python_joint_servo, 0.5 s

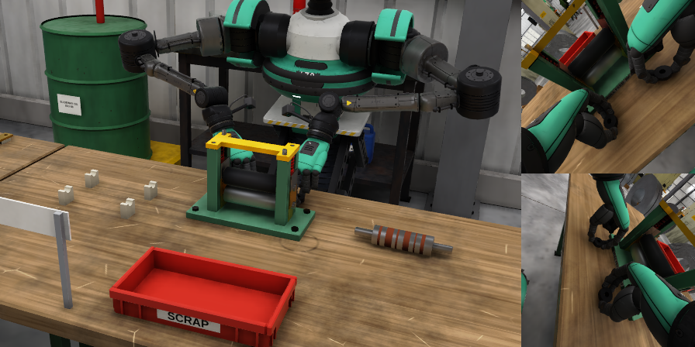R joints 84 58 -92 123 68 -46 14, 425 -71 15, 0 0 -100, 55 83 0, 23, tips 15 28 124, 24 66 125, 6 66 124, -10 40 62, -21 39 56. L joints 88 50 -98 130 39 -71 78, 427 75 16, -1 0 -100, -98 21 1, 22, tips 16 -29 123, 24 -66 125, 6 -66 125, -10 -40 62, -21 -40 55. Torso joints 236. Base. Camera 1677 408 637, -87 -30 -40, -34 94 3
right.servo_j([1.465, 1.008, -1.606, 2.150, 1.189, -0.810, 0.239])
right.gripper.move(0.023)
right.move_thumb(0.015, 0.028, 0.124)
right.move_index(0.024, 0.066, 0.125)
right.move_middle(0.006, 0.066, 0.124)
right.move_ring(-0.010, 0.040, 0.062)
right.move_little(-0.021, 0.039, 0.056)
left.servo_j([1.537, 0.880, -1.715, 2.276, 0.685, -1.247, 1.362])
left.gripper.move(0.022)
left.move_thumb(0.016, -0.029, 0.123)
left.move_index(0.024, -0.066, 0.125)
left.move_middle(0.006, -0.066, 0.125)
left.move_ring(-0.010, -0.040, 0.062)
left.move_little(-0.021, -0.040, 0.055)
torso.move(0.236)
base.move(0.000, 0.000, 0.000)

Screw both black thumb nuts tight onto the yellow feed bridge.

right.servo_j([1.488, 1.014, -1.589, 2.164, 1.220, -0.834, 0.237])
right.gripper.move(0.008)
right.move_thumb(0.016, 0.044, 0.119)
right.move_index(0.023, 0.056, 0.122)
right.move_middle(0.006, 0.058, 0.122)
right.move_ring(-0.009, 0.041, 0.058)
right.move_little(-0.021, 0.041, 0.052)
left.servo_j([1.568, 0.887, -1.702, 2.293, 0.724, -1.263, 1.355])
left.gripper.move(0.008)
left.move_thumb(0.016, -0.044, 0.119)
left.move_index(0.023, -0.057, 0.123)
left.move_middle(0.006, -0.059, 0.123)
left.move_ring(-0.010, -0.041, 0.057)
left.move_little(-0.021, -0.041, 0.052)
